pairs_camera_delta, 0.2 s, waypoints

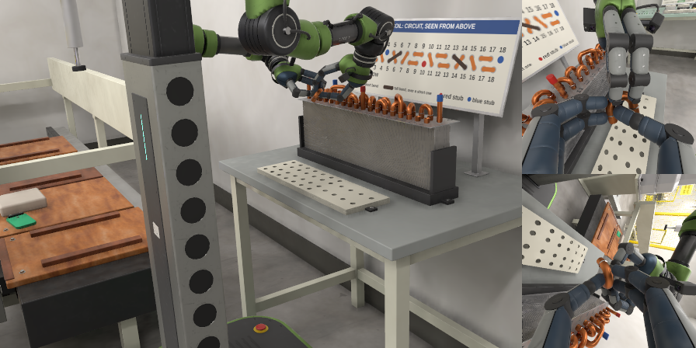R 165 -230 1536, -70 36 62, -57 -80 -17, 7, tips 0 -13 145, 12 12 147, -12 11 147. L 165 -224 1562, 77 54 -33, -60 45 -67, 6, tips 0 14 129, 12 -10 130, -12 -8 131. Base. Camera 522, -7 -95 -29

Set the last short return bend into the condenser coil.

R: position x=+0 y=-1 z=+0 grip=-7 thumb thumb_x=+0 thumb_y=+4 thumb_z=-2 index index_x=+0 index_y=-3 index_z=-1 middle middle_x=+0 middle_y=-4 middle_z=-2 | L: position x=+0 y=+0 z=+0 grip=-6 thumb thumb_x=+0 thumb_y=-2 thumb_z=-1 index index_x=+0 index_y=+1 index_z=-1 middle middle_x=+0 middle_y=+3 middle_z=-2 | base forward=+0 left=+0 turn_left=+0.0
